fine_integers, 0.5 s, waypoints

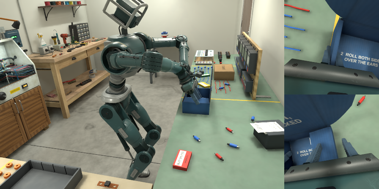R 484 -150 89, 49 -2 -87, -4 -100 0, 63. L 490 70 21, 49 -1 -87, -3 -100 0, 9. Base. Camera 515 -1283 607, -28 88 -39, 96 27 -8
48418,-15037,8905,30235,-572,8006,6340,49036,7017,2088,30372,-441,7907,950,0,0,0

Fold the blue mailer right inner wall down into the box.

48718,-13895,5834,30201,-581,8173,4370,49075,6876,1715,30283,-518,8071,818,10,-1,0
